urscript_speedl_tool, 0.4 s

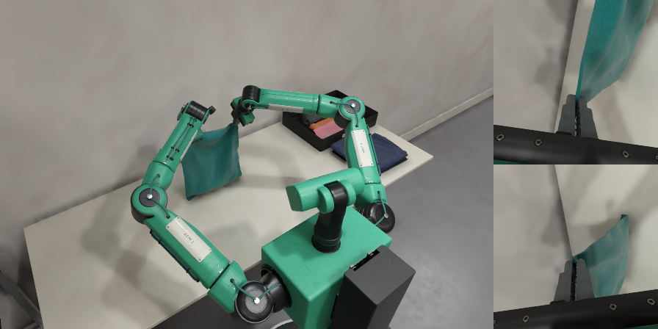R -71 833 1257, -32 83 46, 47 56 -68, 4. L -266 815 1127, -33 82 47, 48 57 -67, 3. Base. Camera 2039, -2 65 76, 100 3 0

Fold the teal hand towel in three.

speedl(in_tool([0.000, 0.114, 0.007, -0.04, 0.00, 0.00]), a=5) # right
rq_move(246) # right
speedl(in_tool([-0.002, 0.118, 0.009, -0.04, -0.01, 0.00]), a=5) # left
rq_move(243) # left
set_base([0.000, 0.000, 0.000])
